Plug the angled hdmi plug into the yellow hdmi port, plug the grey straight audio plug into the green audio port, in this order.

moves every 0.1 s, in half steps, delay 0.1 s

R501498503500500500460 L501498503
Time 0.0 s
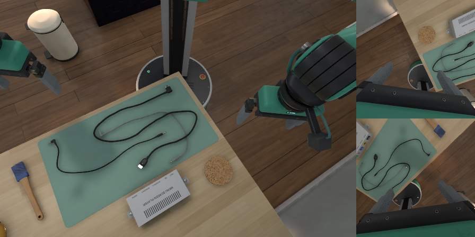C568 R419605304500600500400500509110e362564376 L556615288500600499400500508110e628571347

R512506509503498499460
R531520520506492500460
R555536536513486501460
R577552551517482500461
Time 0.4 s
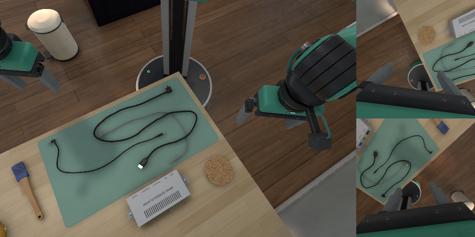C568 R425609307500600504400500504048e363565374 L556615288500600500400500508110e628571347

R589562558522480500500
R591562558521480502500e540520451 L499498502
R589562558521480502500e548518448
R589562560521480502500
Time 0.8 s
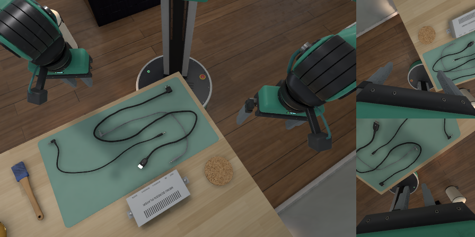C568 R444623319497598519401500489030e371569364 L556615288500600500400500508110e628571347

R590562560521478502500
R591562558520478503500
R591564558521478506500
R589562558521480506500e586538443
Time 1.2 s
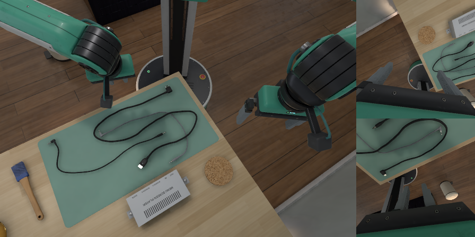C568 R461635329491594532403500475030e381574355 L556615288500600500400500508110e628571347

R590562560519480505500e592538445 Le495500496
R589562560519480507500e598542450
R589560560519480507500
R589566560519480507500
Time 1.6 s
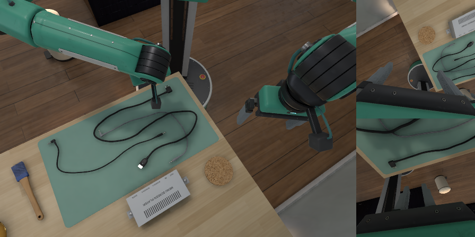C568 R483650343479587545409499459030e406585341 L557615288500600500400500508110e628572347

R574570548515482506500
R547578533511488504500
R524574520506494502500
R505560508
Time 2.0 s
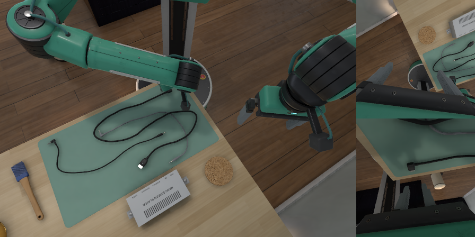C568 R495666350471582550413500450030e422597338 L557615288500600500400500508110e628572347

R499536502 L497498503
R497514501
hold
hold
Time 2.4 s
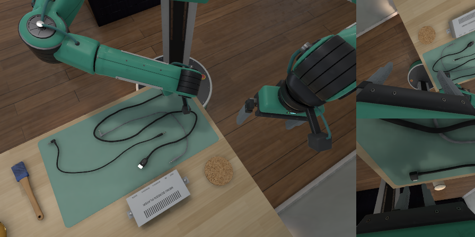C568 R495671350471582550413500450030e423600338 L557615288500600500400500508110e628572347

hold
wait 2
R497496503
hold
hold
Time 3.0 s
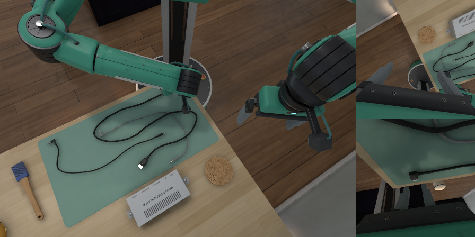C568 R495671350471582550413500450030e423600338 L557615288500600500400500508110e628572347

hold
R499502504
R499506504
R497508503
R497508501
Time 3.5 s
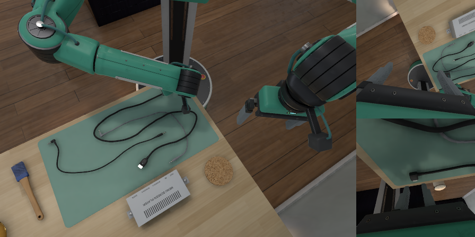C568 R495672351471582550413500450030e423601338 L557615288500600500400500508110e628572347

R497508501500502500500
R499508502
R499510502
R499510504
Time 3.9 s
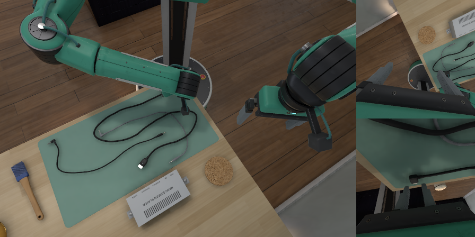C568 R495674350472582550413500451030e423602338 L557615288500600500400500508110e628572347

R497508503
R497508503
R497508501
R499506502
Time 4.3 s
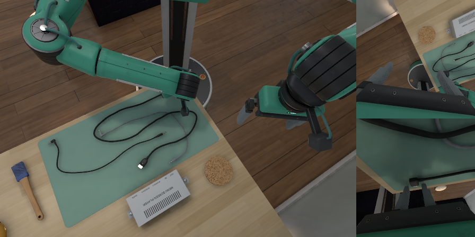C568 R495676351472582550413500451030e423603338 L557615288500600500400500508110e628572347

R499504502
R499504504
R497504501
R497506501
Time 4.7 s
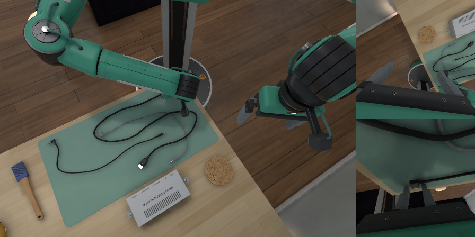C568 R495678351472582550413500451030e423604339 L557615288500600500400500508110e628572347

R499504502
R499498502
hold
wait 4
R497498503500500500470
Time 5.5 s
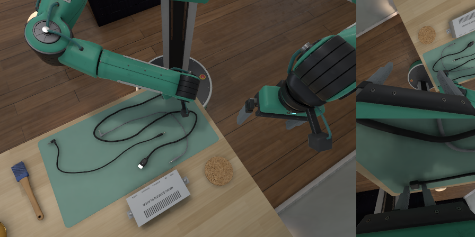C568 R495678350472582550413500451030e423604339 L557615288500600500400500508110e628572347

hold
hold
R499500502
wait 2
R499478502 L489500502504494500460
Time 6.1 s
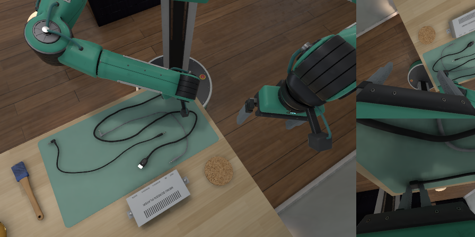C568 R495678351472582550413500451019e423604339 L557615288500600499400500508110e628572347

R499454502498500499500 L477504504511488500460
R498432495494500498500 L462508505517480500460
R497426490490498494500 L453510506522476500500
R496440477480494486500 L450510507523474500500
